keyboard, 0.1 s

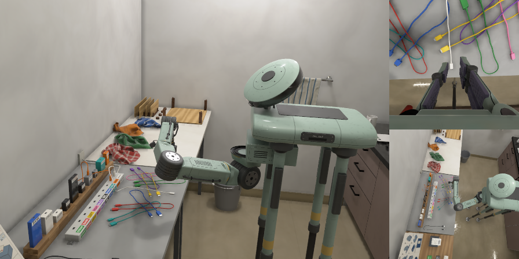R -111 793 1749, -5 100 0, 17 0 98, 25. Base. Camera 1734, 1 31 95, 100 -4 0

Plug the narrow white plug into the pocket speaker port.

> d7 f4 s3 k1 l3
